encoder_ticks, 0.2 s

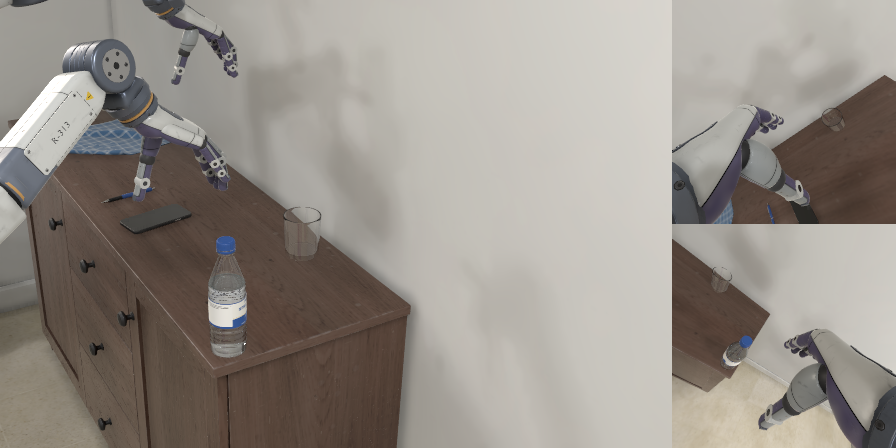R joints -16 74 43 127 76 -87 26, 417 -420 360, 0 0 -100, 100 0 0, 96, tips 15 -12 123, 21 106 124, 4 106 125, -13 107 122, -28 104 102. L joints 100 11 -85 79 -116 84 -112, 639 -30 393, 0 0 -100, -100 0 0, 96, tips 15 12 123, 21 -106 124, 4 -106 125, -13 -107 122, -28 -104 102. Torso joints 776. Camera -20 -1519 882, 49 75 -44, 85 -53 3
1861,2893,2536,3494,2908,1063,2341,96,15,-12,123,21,106,124,4,106,125,-13,107,122,-28,104,102,3188,2177,1078,2948,732,3008,772,96,15,12,123,21,-106,124,4,-106,125,-13,-107,122,-28,-104,102,776

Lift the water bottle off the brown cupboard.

1863,2887,2531,3493,2904,1073,2348,96,15,-12,123,21,106,124,4,106,125,-13,107,122,-28,104,102,3190,2179,1079,2954,733,3011,776,96,15,12,123,21,-106,124,4,-106,125,-13,-105,122,-28,-103,103,776
